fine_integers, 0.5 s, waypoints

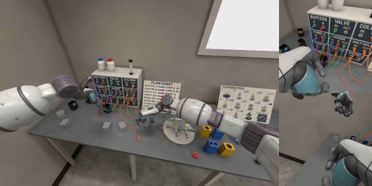R 612 -60 914, -34 31 -89, 21 95 25, 6, tips 24 39 133, 26 78 135, 8 54 93. L 676 213 1086, -1 -50 -86, -89 -38 23, 6, tips 24 -39 133, 26 -78 135, 8 -54 92. Base. Camera 152 -6 1537, 81 -6 -58, -7 -100 0
61224,-5991,91395,-2256,-27236,-4017,630,2406,3927,13340,2622,7766,13533,837,5429,9307,67640,21312,108590,22637,-14044,3695,642,2403,-3918,13333,2622,-7787,13509,849,-5414,9242,0,0,0

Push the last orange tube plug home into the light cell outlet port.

62146,-2757,84840,1537,-28821,-45,636,2398,3935,13338,2682,7823,13503,835,5437,9325,67630,21360,108645,22631,-14027,3711,667,2396,-3879,13334,2616,-7769,13509,871,-5351,9179,-1,5,-1
